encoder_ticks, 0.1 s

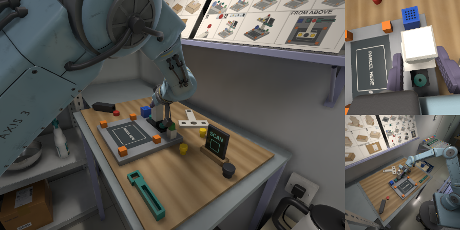R joints 58 42 42 97 22 49 -115, 613 -157 133, 49 59 -64, 77 -64 0, 43. Torso joints 465. Camera 43 -358 392, 87 19 -44, 24 -97 5
2707,2527,2526,3149,2293,2600,745,43,465

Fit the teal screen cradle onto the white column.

2726,2506,2529,3143,2278,2639,743,43,465
